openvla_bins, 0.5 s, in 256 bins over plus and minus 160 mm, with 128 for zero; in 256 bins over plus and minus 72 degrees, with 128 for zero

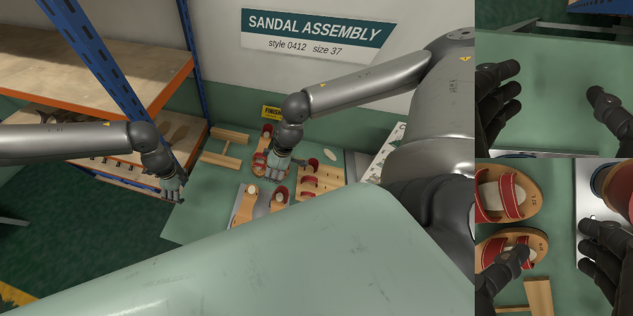R 145 54 644, 0 53 85, -29 81 -51, 48, tips 0 -34 145, 23 32 147, 0 32 147, -23 32 147. L -226 122 637, -1 53 85, 27 -82 51, 65, tips 0 42 145, 23 -41 146, 0 -41 147, -23 -41 147. Base. Head -19 58. Camera 702, 0 -53 -85

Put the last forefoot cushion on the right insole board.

211 101 152 127 141 149 99 128 128 128 128 128 128 128 128 128 128 128 128 128 128 128 128 128 128 133 128 128 128 128 128 128 128 128 128 128 128 128 128 128 128 128 128
